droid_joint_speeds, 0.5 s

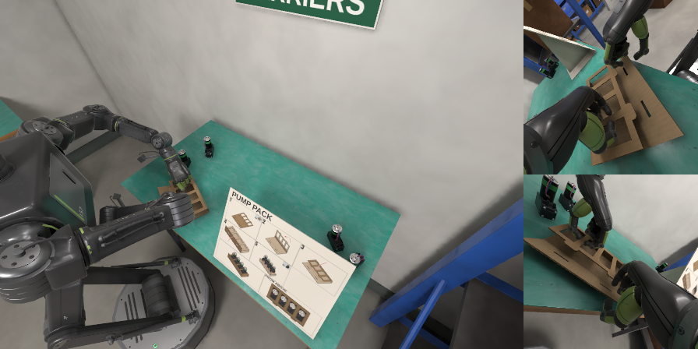R joints 67 -12 -131 116 -160 113 -40, 262 61 826, 27 1 -96, 96 3 27, 16, tips 17 25 107, 17 69 108, 7 43 74, -10 41 66, -21 39 60. L joints 41 60 -68 111 88 -50 -48, 352 179 826, -1 0 -100, -9 100 0, 3, tips 15 -34 106, 18 -59 108, 6 -45 65, -10 -42 58, -22 -41 53. Torso joints 464. Base. Camera 374 -597 1675, 29 58 -76, 87 -49 -5

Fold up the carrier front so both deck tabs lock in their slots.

[-0.12, -0.11, -0.02, -0.24, 0.05, 0.07, 0.08, 0.92, 0.000, 0.011, 0.000, 0.002, -0.016, 0.000, 0.000, 0.000, 0.000, 0.000, 0.000, 0.000, 0.000, 0.000, 0.000, 0.00, 0.00, 0.00, 0.00, 0.00, 0.00, 0.00, 1.00, 0.003, -0.007, -0.005, 0.000, 0.004, -0.002, 0.000, 0.000, -0.004, 0.000, -0.002, -0.001, -0.001, 0.000, -0.003, 0.002, 0.000, 0.000, 0.000]
